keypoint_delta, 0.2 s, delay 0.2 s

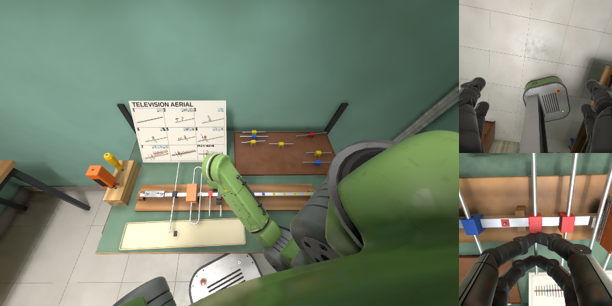R -34 688 315, -1 97 23, -100 -1 -1, 0, tips 17 -5 147, 18 6 146, -18 5 146, -18 -5 147. L -484 635 -312, 0 100 0, -15 0 99, 126, tips 18 74 147, 18 -74 147, -18 -74 147, -18 74 147. Base. Head -25 55. Camera 770, 0 82 57, 100 0 0

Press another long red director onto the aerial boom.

R499508492501500502501500502t502518490i500477487m500476485r500524485 L500500499501500500501501500 B500500500
